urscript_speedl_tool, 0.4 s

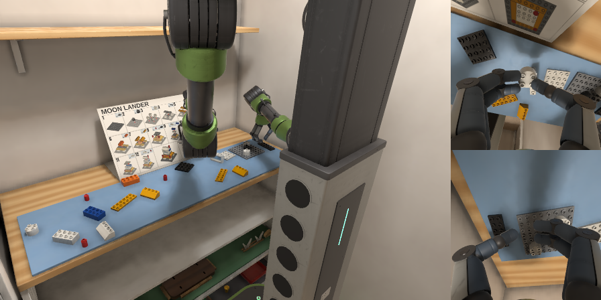R 190 552 1237, 0 100 0, -80 0 -60, 22, tips 0 -20 130, 12 19 131, -12 19 130. L -69 529 1153, -1 100 0, 62 1 79, 14, tips 0 17 130, 12 -15 131, -12 -15 131. Base. Camera 626, 1 44 90, 100 -3 0

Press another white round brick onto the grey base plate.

speedl(in_tool([0.000, -0.001, 0.000, 0.00, 0.00, 0.00]), a=5) # right
rq_move(210) # right
set_thumb([0.000, 0.000, 0.000]) # right
set_index([0.000, 0.000, 0.000]) # right
set_middle([0.000, 0.000, 0.000]) # right
speedl(in_tool([-0.016, 0.080, 0.052, 0.00, 0.01, 0.14]), a=5) # left
rq_move(255) # left
set_thumb([0.000, 0.000, 0.000]) # left
set_index([0.000, 0.000, 0.000]) # left
set_middle([0.000, 0.000, 0.000]) # left
set_base([0.000, 0.000, 0.000])
